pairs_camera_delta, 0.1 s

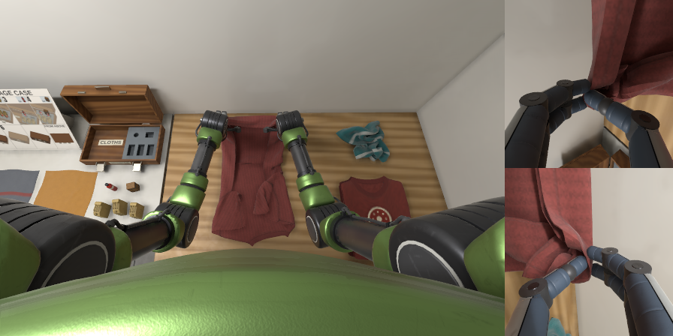R 127 -209 979, 0 -54 84, -9 -84 -54, 0, tips 0 -10 146, 12 6 148, -12 7 147. L -129 -210 978, 0 -54 84, -9 83 54, 0, tips 0 4 141, 12 -7 144, -12 -8 145. Base. Head 0 68. Camera 1021, 0 -37 -93

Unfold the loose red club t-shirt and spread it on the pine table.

R: position x=+0 y=+2 z=-3 rotation rx=+0.2 ry=+0.0 rz=+0.0 thumb thumb_x=+0 thumb_y=+33 thumb_z=-20 index index_x=+0 index_y=-26 index_z=-15 middle middle_x=+0 middle_y=-24 middle_z=-14 | L: position x=+0 y=+2 z=-3 rotation rx=+0.2 ry=+0.0 rz=+0.0 thumb thumb_x=+0 thumb_y=-17 thumb_z=-10 index index_x=+0 index_y=+17 index_z=-9 middle middle_x=+0 middle_y=+17 middle_z=-8 | base forward=+4 left=+0 turn_left=+0.0
